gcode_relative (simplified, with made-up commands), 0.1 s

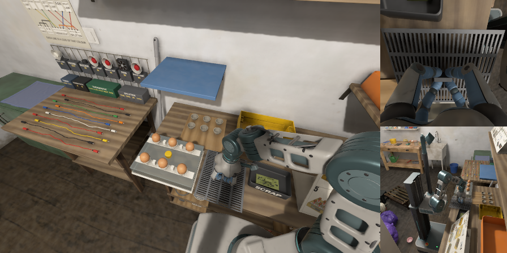R 335 132 893, 0 0 -100, -71 71 0, 18, tips 0 -19 155, 18 0 155, 0 18 155, -18 0 155. Base. Head 18 48. Camera 15 188 1548, 64 21 -74, 31 -95 0

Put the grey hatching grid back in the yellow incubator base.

G91 G1 X1.7 Y-1.6 Z20.2 A0.1 B-0.1 C-0.5 S3.2
